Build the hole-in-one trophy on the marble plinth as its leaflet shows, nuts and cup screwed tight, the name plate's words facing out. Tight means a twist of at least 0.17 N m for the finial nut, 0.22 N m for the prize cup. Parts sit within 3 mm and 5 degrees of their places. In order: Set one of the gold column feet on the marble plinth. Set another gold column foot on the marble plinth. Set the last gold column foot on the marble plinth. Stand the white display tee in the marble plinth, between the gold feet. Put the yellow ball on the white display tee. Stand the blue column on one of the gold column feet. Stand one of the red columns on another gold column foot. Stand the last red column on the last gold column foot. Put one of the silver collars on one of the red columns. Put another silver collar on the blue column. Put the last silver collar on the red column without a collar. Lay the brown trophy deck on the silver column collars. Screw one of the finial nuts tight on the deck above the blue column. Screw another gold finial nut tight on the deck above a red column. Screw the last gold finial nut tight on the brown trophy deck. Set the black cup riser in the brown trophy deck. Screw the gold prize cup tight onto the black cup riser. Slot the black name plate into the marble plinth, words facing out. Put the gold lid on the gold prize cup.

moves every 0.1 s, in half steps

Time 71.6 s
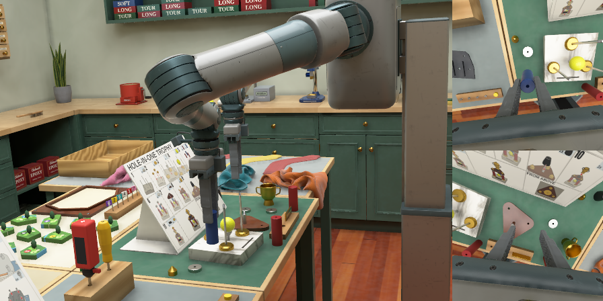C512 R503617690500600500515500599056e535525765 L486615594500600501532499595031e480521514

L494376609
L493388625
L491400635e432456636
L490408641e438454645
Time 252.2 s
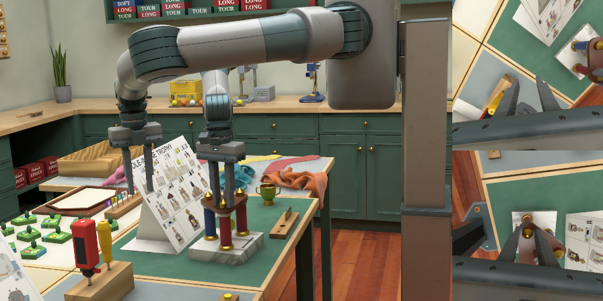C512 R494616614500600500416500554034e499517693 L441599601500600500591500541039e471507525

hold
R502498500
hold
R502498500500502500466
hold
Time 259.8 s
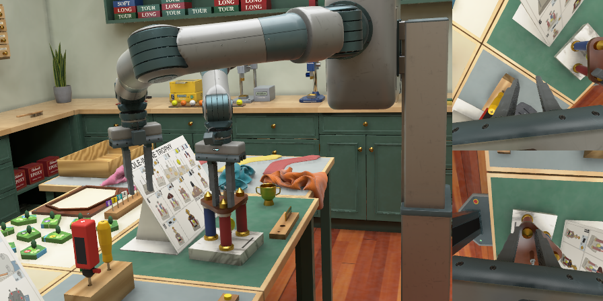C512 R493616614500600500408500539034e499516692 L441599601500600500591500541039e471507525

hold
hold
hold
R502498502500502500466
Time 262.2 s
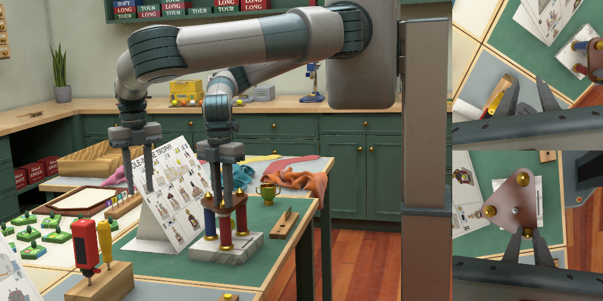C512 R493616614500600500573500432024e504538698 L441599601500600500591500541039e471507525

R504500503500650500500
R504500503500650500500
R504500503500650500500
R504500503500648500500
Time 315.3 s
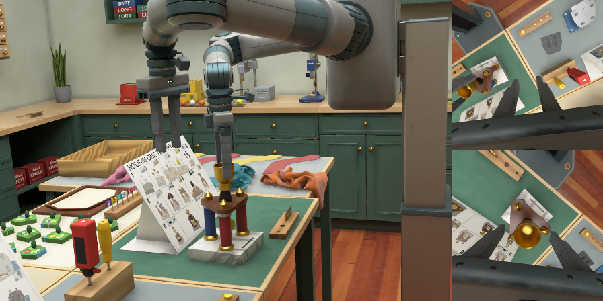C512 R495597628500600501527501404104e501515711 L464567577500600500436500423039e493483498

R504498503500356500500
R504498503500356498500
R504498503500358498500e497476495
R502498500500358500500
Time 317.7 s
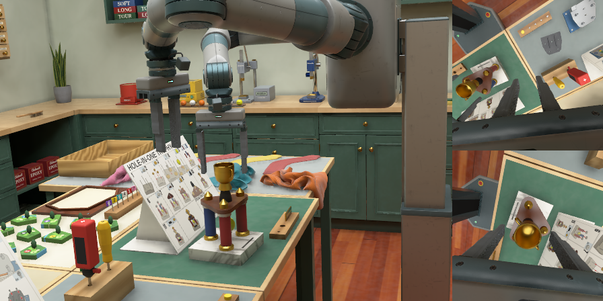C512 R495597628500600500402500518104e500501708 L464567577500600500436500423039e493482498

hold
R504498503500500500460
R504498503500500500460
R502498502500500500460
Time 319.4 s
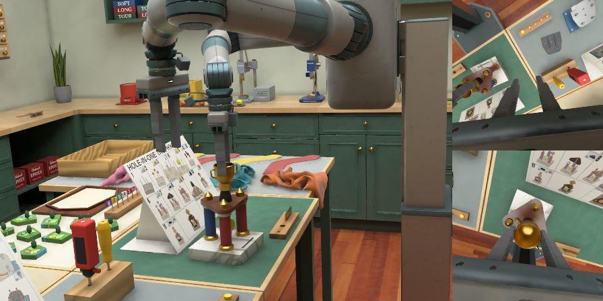C512 R495597628500600500525500597056e500506710 L464567577500600500436500423039e493483498

R504498501500644500500
R504498501500644500500
R504498501500644500500
R504498501500644500500
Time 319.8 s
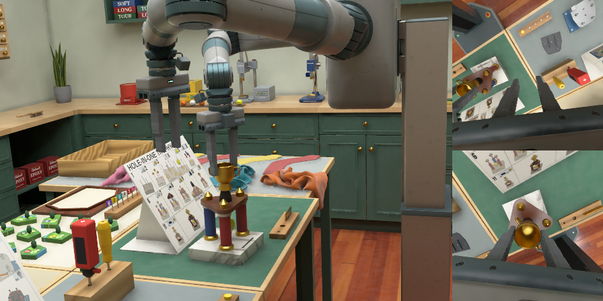C512 R495597628500600500586500550056e500507710 L464567577500600500436500423039e493483498

R504498501500644500500
R502500500500644500500
R502500500500644500500
R502500500500644500500e502518502
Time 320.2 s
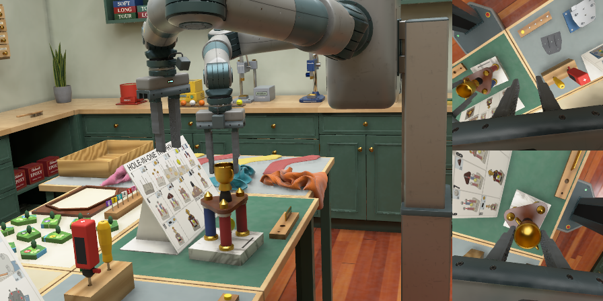C512 R495597628500600501597500474056e501511710 L464567577500600500436500423039e493483498

R502500500500644502500
R502500500500644502500
R502500500500644502500
R502500500500644502500
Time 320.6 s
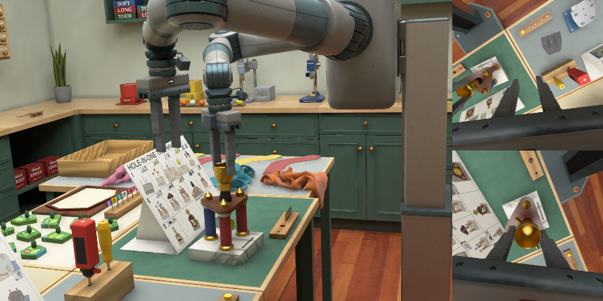C512 R495597628500600500550500413056e501514711 L464567577500600500436500423039e493483498

R502500500500644502500
R502500500500644502500
R502500500500644500500e504526501
R502500500500644500500
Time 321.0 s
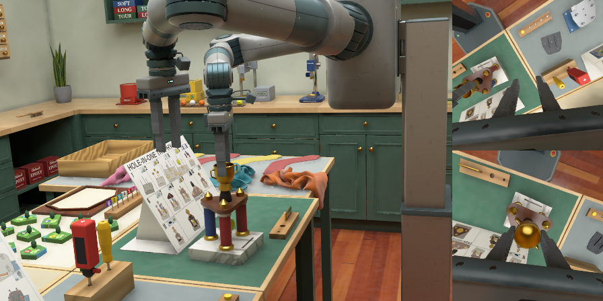C512 R495597628500600500474500403056e502518712 L464567577500600500436500423039e493483498

R502500500500644500500
R502500500500644500500
R502500500500644500500
R502500500500616500500
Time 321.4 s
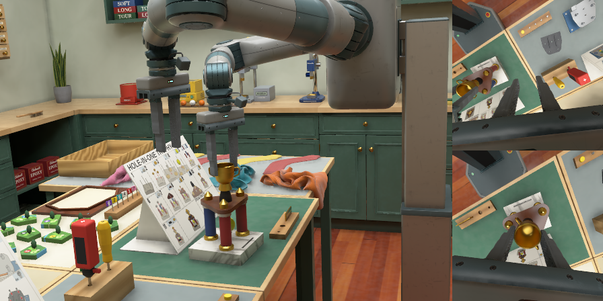C512 R495597628500600500413500450056e503522712 L464567577500600500436500423039e493483498

R502500500500574500500
hold
hold
hold
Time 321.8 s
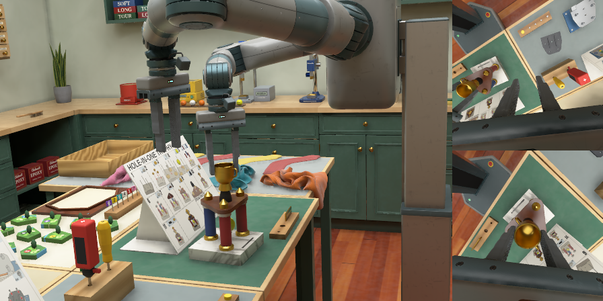C512 R495597628500600500402500480056e503525712 L464567577500600500436500423039e493483498

hold
R502500500500500500540
R502500500500500502540
R502500500500500502540
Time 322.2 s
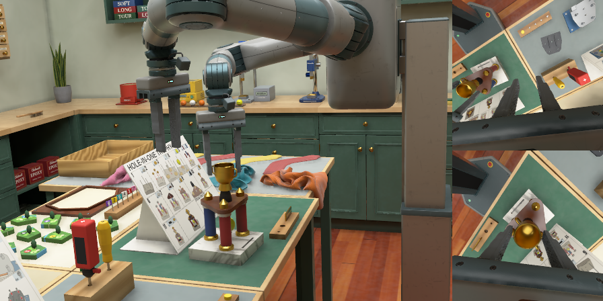C512 R495597628500600500402500481085e503525712 L464567577500600500436500423039e493483498

R504498503500500500519
hold
hold
R504498501500490500500
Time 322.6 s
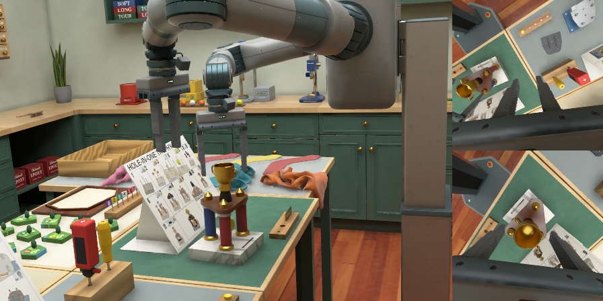C512 R495597628500600500402500481104e503525712 L464567577500600500436500423039e493483498

R504498501500452500500e496486497
R502498500500412500500
R502498500500380500500
R502498500500368500500
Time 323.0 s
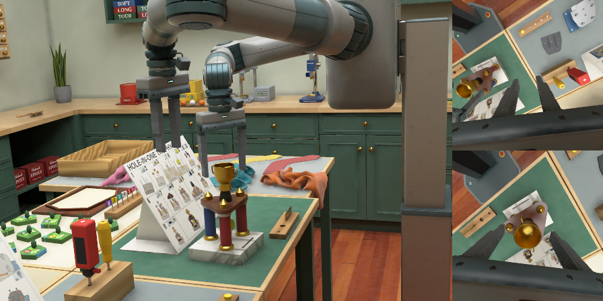C512 R495597628500600500415500447104e503522712 L464567577500600500436500423039e493483498

R504498501500362500500
R504498503500362500500e494470497
R504498501498360500500
R502498502498362500500
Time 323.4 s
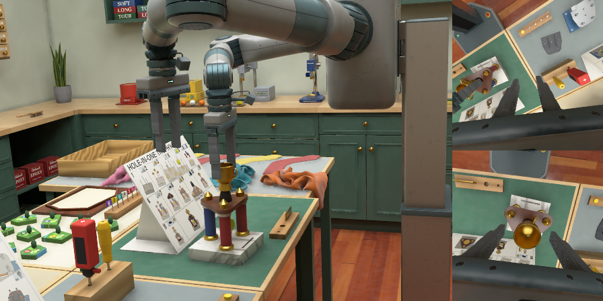C512 R495597628500600501474501403104e502517711 L464567577500600500436500423039e493483498

R502498500498360500500
R502498502500362500500
R504498501500360500500
R504498501500362500500
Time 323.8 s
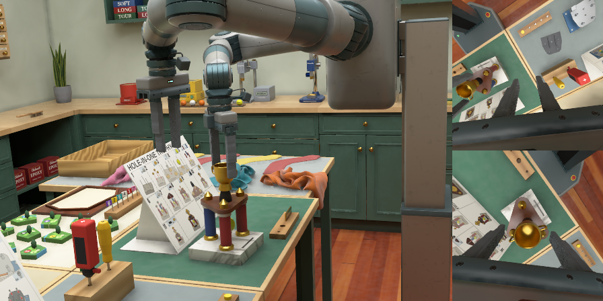C512 R495597628500600500548500412104e501514711 L464567577500600500436500423039e493483498

R504498501500360500500e497476495
R502498500500362500500
R502498502500360500500
R504498503500370500500
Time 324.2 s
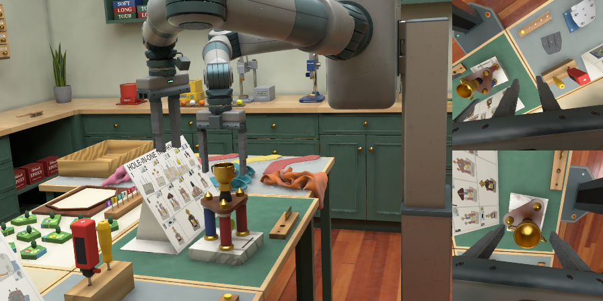C512 R495597628500600500595500470104e501510710 L464567577500600500436500423039e493483498

R502498500500408500500
R504498501500448500500
hold
hold
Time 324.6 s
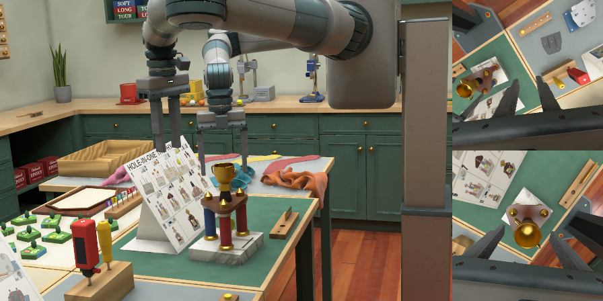C512 R495597628500600500599500510104e501509710 L464567577500600500436500423039e493483498

hold
R502498502500500500460
R502498502500500500460
R502498502500500500460
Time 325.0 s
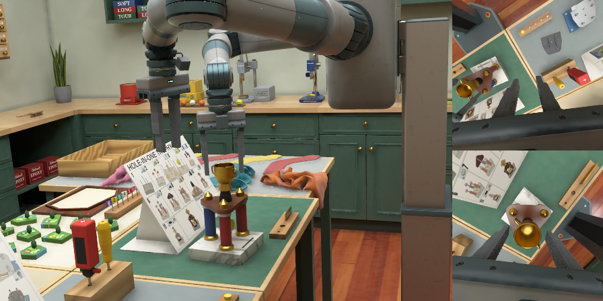C512 R495597628500600500599500511069e501509710 L464567577500600500436500423039e493483498

R504498501500500500460
R504498501500502500460
R502498500500502500490
R502498500500502500490
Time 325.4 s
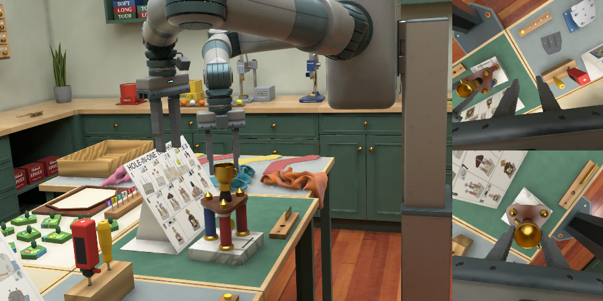C512 R495597628500600500599500510057e501509710 L464567577500600500436500423039e493483498

R502498500500522500490
R504498501500558500500
R504498501500592500500
R504498501500610500500
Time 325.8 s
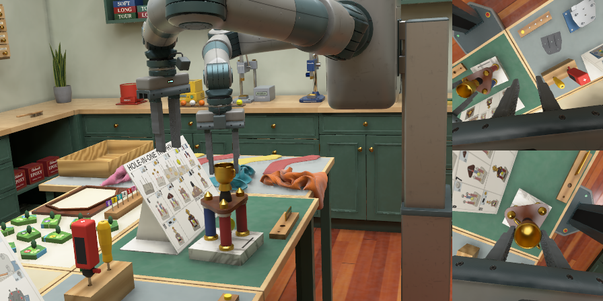C512 R495597628500600501599500487057e501510710 L464567577500600500436500423039e493483498

R504498501500618502500e502516502
R504498501500620502500
R504498501500612502500
R504498501500598502500
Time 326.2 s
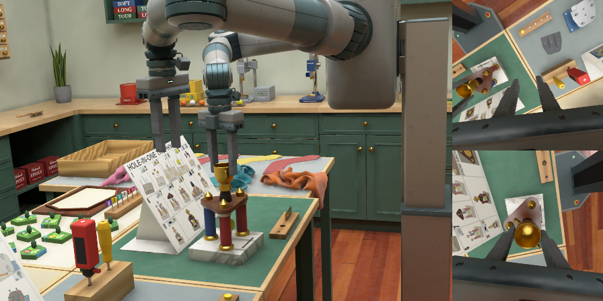C512 R495597628500600500571500430057e501513711 L464567577500600500436500423039e493483498

R504498501500584502500
R504498501500576500500e500508498
R504498501500560500500
R504498501500538500500
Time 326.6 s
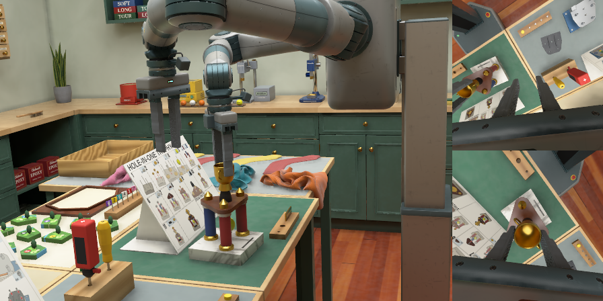C512 R495597628500600500535500406057e501514711 L464567577500600500436500423039e493483498

hold
hold
hold
hold
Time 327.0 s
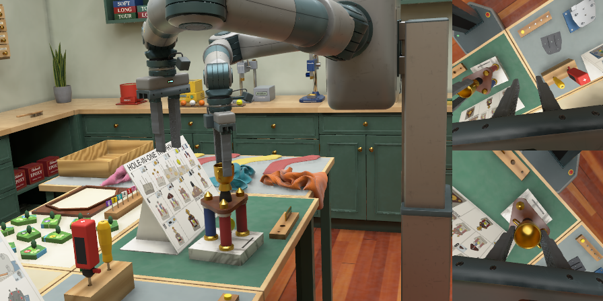C512 R495597628500600500529500404057e501514711 L464567577500600500436500423039e493483498

R504498501500502500513
hold
hold
hold
R502494502
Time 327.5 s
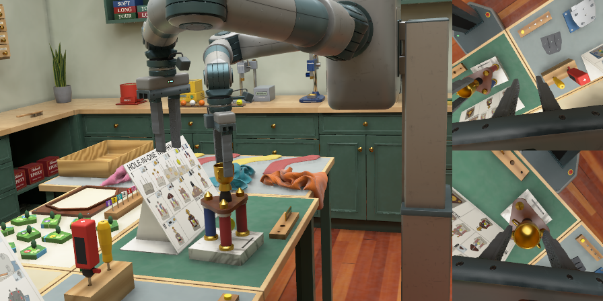C512 R495597628500600500528500404070e501514711 L464567576500600500436500423039e493483498

R502476502
R501450508500498502500
R499416528497490507500
R498400557495482515500
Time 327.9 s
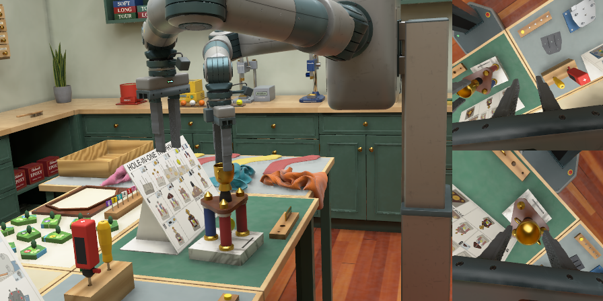C512 R495591629499600500529500404070e501511713 L464567576500600500436500423039e493483498

R495430593489470524500
R496480619486460530500
R506528633484452534500
R517556635480450533500e609552689
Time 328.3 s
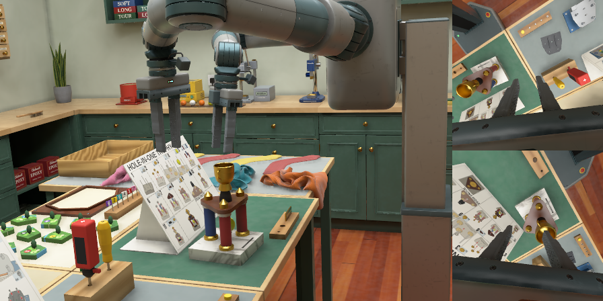C512 R493585645485599492547500412070e509506735 L464567577500600500436500423039e493483498

R539566629477448534500e635564690
R559570621476450532500e663568693
R583570609474450532500e690568684
R603568601471450527500e713560666
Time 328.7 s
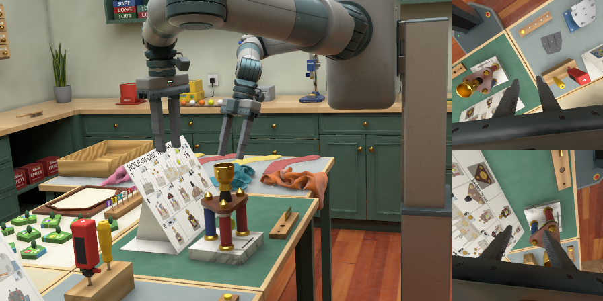C512 R500596665473592473570500428070e532516765 L464567577500600500436500423039e493483498

R622566590471452525500e727546648
R633562582469454523500e730528620
R641560573470458519500
R645564564470460517500e703502568
